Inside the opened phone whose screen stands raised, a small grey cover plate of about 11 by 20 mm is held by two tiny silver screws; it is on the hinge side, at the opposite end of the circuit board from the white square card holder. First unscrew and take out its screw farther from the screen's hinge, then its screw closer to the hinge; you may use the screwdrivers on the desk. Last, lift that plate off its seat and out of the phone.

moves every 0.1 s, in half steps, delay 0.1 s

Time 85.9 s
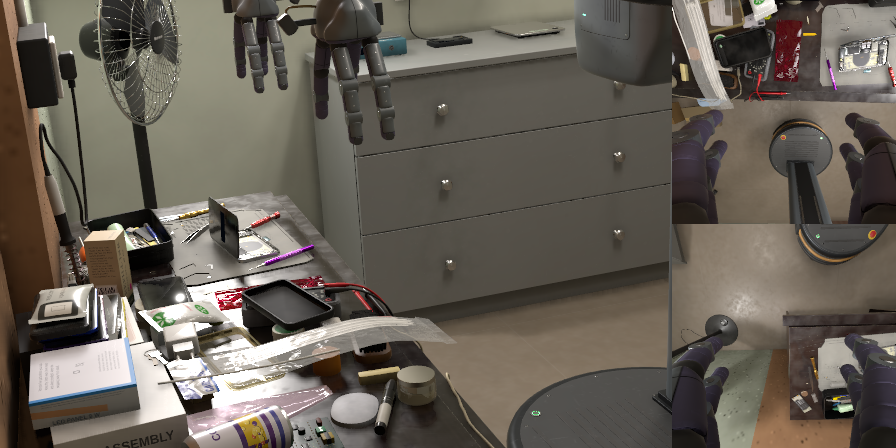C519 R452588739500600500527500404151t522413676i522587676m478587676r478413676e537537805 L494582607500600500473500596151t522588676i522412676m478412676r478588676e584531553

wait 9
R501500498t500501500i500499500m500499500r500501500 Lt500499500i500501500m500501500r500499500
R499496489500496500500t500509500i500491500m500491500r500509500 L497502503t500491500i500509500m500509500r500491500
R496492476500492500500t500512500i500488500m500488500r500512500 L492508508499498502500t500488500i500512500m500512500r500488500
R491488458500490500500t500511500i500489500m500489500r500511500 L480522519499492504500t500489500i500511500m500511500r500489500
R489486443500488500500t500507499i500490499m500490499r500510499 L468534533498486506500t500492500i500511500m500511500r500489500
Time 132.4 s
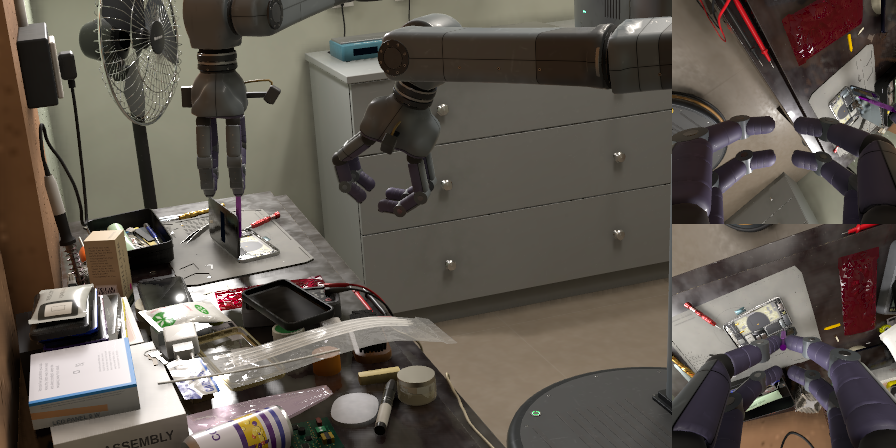C519 R443612638494600497529499404002t522489675i522510675m478513675r478488675e511542727 L500620627464591523412459525020t522519656i522481656m478481656r478519656e606558545

R509502482507398504500
R513502485507398504500
R515502490507396504500e499496502
R519504493507392504500e499492510
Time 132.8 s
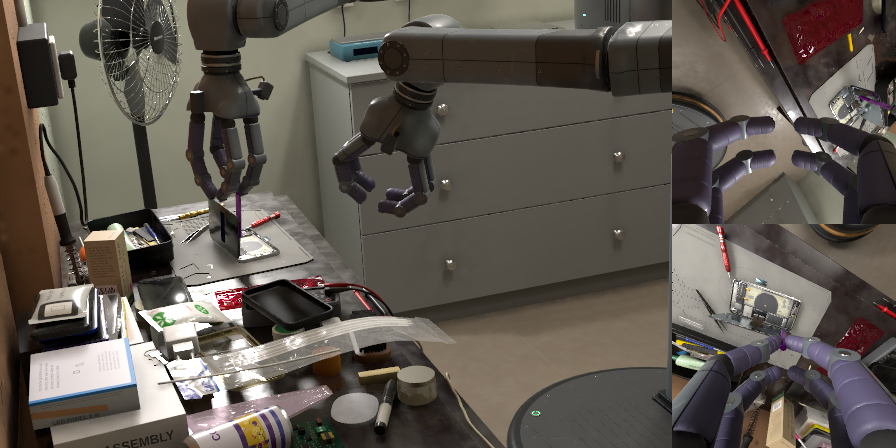C519 R445612635494600498583504444002t522489675i522510675m478513675r478488675e511542726 L500620627464590523412459525020t522519656i522481656m478481656r478519656e606558545

R519504497507392504500e498492516
R518504501509392505500e499498518
R518504503509392505500e498500520
R519504507508392502500e499496527
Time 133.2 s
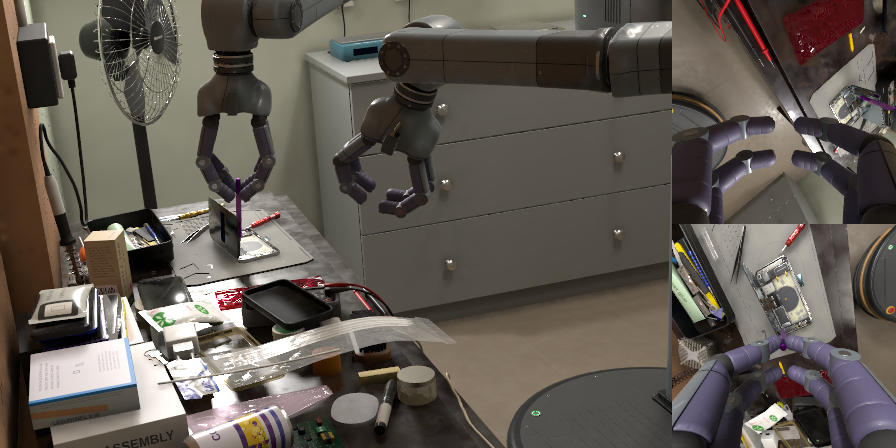C519 R449612635492600498597508523002t522489675i522510675m478513675r478488675e510541729 L500620627464590523412459525020t522519656i522481656m478481656r478519656e606557545

R517504513508394502500e495498524
R513502514508396502500e497498524
R507502512506424502500e500498523
R505498505502466501500
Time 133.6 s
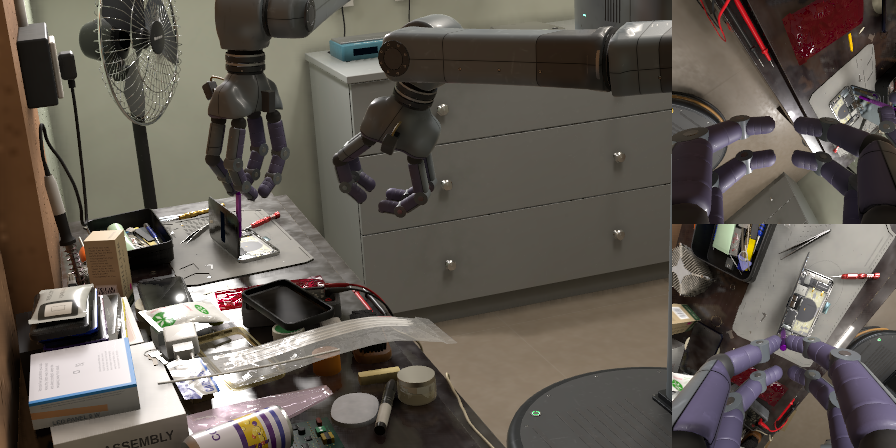C519 R452612637491600498553507585002t522489675i522510675m478513675r478488675e510541734 L500620627464590523412459525020t522519656i522481656m478481656r478519656e606558545

R502494501
R500492500
R500492500
hold
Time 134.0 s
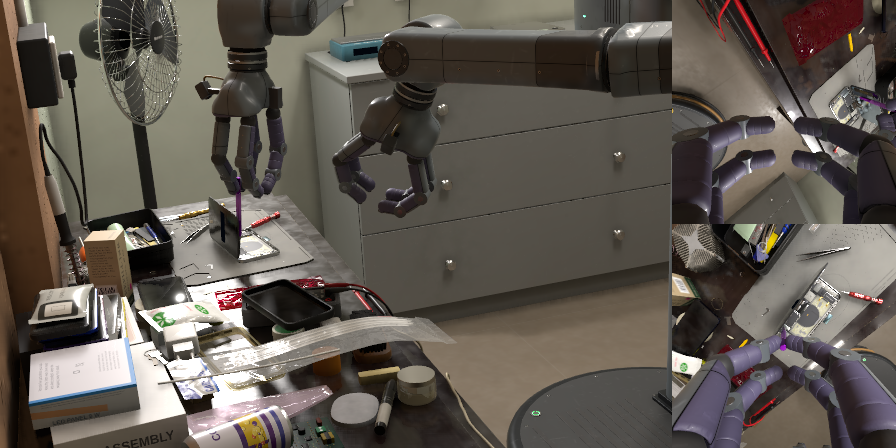C519 R452611637491600497546506589002t522489675i522510675m478513675r478488675e510540735 L500620627464591523412459525020t522519656i522481656m478481656r478519656e606558545

hold
hold
R495500495496544499500
R489500489493588496500
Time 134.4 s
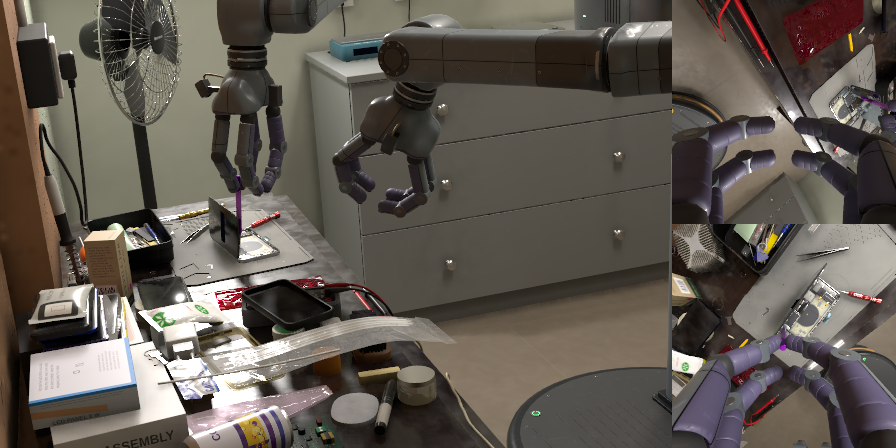C519 R452611637491600497550507586002t522489675i522510675m478513675r478488675e510540734 L500620627464591523412459525020t522519656i522481656m478481656r478519656e606558545

R485498486493604496500e504500472
R483498487493606496500e504494472
R481496493493608496500
R480498498493610496500
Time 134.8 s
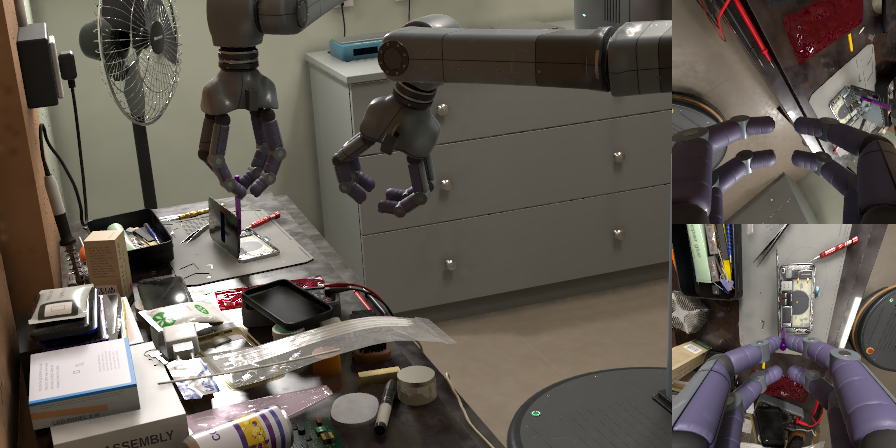C519 R448611635493600498599507515002t522489675i522510675m478513675r478488675e511541728 L500620627464591523412459525020t522519656i522481656m478481656r478519656e606558545

R479498502493610496500
R481498507493608496500e501498490
R483498510492606498500e500494500
R484498512494604498500
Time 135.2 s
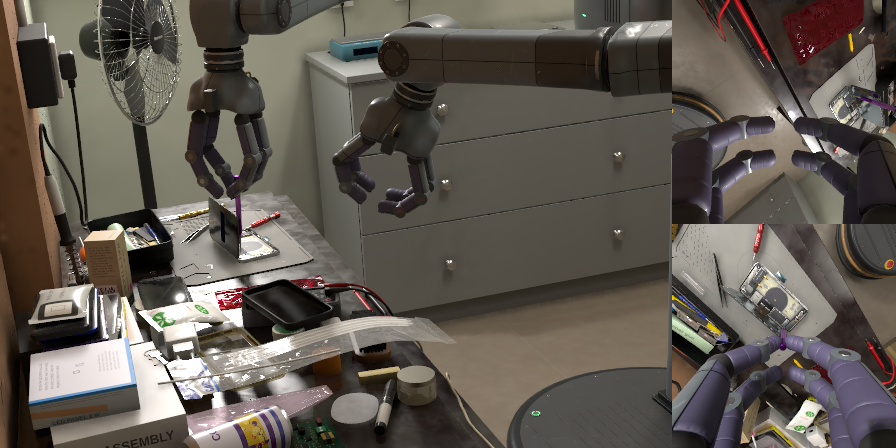C519 R445610635494600498584504445002t522489675i522510675m478513675r478488675e511541726 L500620627464591523412459525020t522519656i522481656m478481656r478519656e606558545

R489500516493602496500
R491500516493600496500
R495500519493600496500e497502518
R498500520493600496500e496496522
